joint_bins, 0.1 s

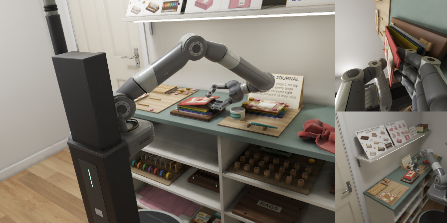R joints 40 54 1 75 -17 143 -22, 525 -168 906, -19 92 -35, 4 -35 -94, 14, tips 0 -21 176, 30 15 177, 0 16 177, -30 17 178. Torso joints 632. Base. Camera -722 -909 1435, 71 60 -37, 61 -79 -11

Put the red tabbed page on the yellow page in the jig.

128 128 128 128 128 128 128 44 128 128 128 128 129 128 128 129 128 128 128 128 128 128 128 128
